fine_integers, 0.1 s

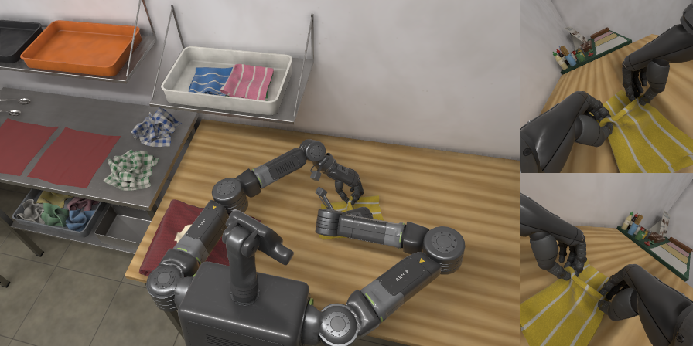R 489 -226 53, 28 3 -96, 53 -84 13, 7, tips 16 36 124, 21 59 127, 4 57 125, -13 57 121, -28 58 109. L 571 -187 54, -24 -15 -96, -12 99 -12, 0, tips 17 -44 121, 20 -59 125, 4 -59 125, -12 -59 121, -27 -56 109. Base. Camera -302 -249 1293, 58 24 -78, 27 -96 -10
48851,-22568,5279,29283,8739,4377,656,1559,3629,12416,2113,5885,12663,385,5684,12540,-1270,5715,12119,-2763,5818,10933,57091,-18694,5379,1523,-28769,2000,0,1651,-4417,12135,2050,-5905,12485,449,-5914,12479,-1184,-5865,12100,-2746,-5615,10931,0,0,0

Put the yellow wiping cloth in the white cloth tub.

48812,-22586,4991,29334,8743,4375,1417,1470,3193,12414,2092,6117,12535,380,6096,12537,-1270,6216,12168,-2760,6360,10932,57064,-18718,5353,1517,-28766,1997,22,1681,-5573,11639,2014,-4885,12092,399,-5454,12304,-1186,-5851,12101,-2742,-5610,10932,9,13,-2
